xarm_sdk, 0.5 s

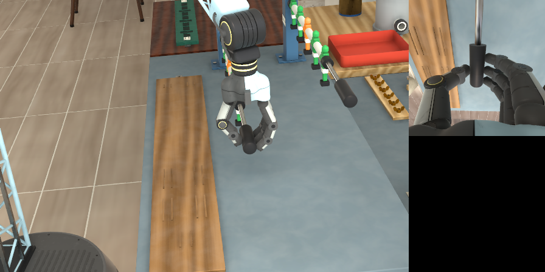R 783 -226 123, 0 2 -100, 99 12 0, 26, tips 0 -25 175, 30 24 178, 0 24 178, -30 26 178. Camera 853 -1588 873, -11 87 -48, 99 9 -8
arm.set_servo_cartesian([782.8, -225.6, 123.3, -179.9, -1.1, 96.8])
arm.set_gripper_position(146)
arm.move_thumb(0.0, -25.3, 174.8)
arm.move_index(30.3, 23.7, 177.8)
arm.move_middle(0.0, 24.2, 178.0)
arm.move_ring(-30.3, 26.2, 178.1)

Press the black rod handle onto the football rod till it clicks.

arm.set_servo_cartesian([779.5, -227.6, 150.5, -179.8, -1.3, 96.8])
arm.set_gripper_position(215)
arm.move_thumb(0.0, -33.1, 175.0)
arm.move_index(30.3, 32.8, 177.9)
arm.move_middle(0.0, 33.5, 178.1)
arm.move_ring(-30.3, 34.2, 178.3)
